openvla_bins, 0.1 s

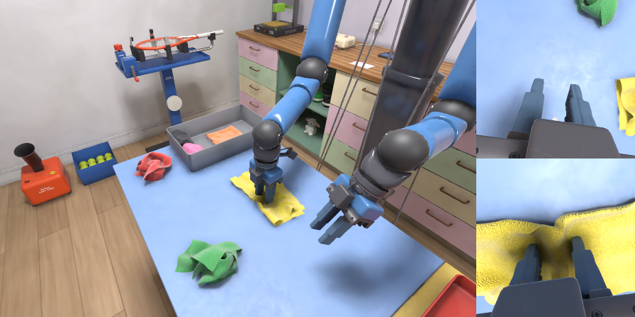R 82 114 814, 3 79 61, -59 -48 65, 37. L 178 155 550, -49 76 43, -24 -59 77, 28. Base. Camera 607, -3 -79 -62

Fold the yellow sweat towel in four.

128 128 128 128 128 128 116 128 128 128 128 128 128 75 128 128 128
